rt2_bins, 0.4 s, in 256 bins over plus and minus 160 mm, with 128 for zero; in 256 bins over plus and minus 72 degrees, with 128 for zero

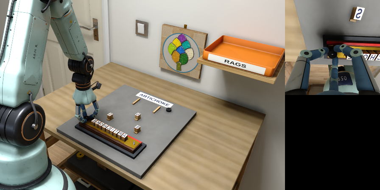R 319 -36 66, 0 0 -100, -75 -66 0, 23, tips 0 -20 145, 19 1 144, -12 16 145. Base. Camera -491 -450 739, 83 18 -53, 23 -97 4

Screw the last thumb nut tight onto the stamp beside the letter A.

0 128 128 129 128 128 128 198 128 125 128 130 132 129 124 128 128 128 128 128
